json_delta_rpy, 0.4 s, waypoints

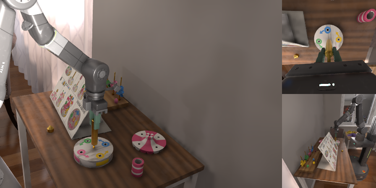R 489 -29 953, 0 0 -100, -14 -99 0, 25. Base. Camera -57 -792 1570, 64 62 -45, 73 -68 10

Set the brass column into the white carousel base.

{"arm": {"position": {"x": -1.6, "y": 1.1, "z": -5.3}, "grip": 0.00}}
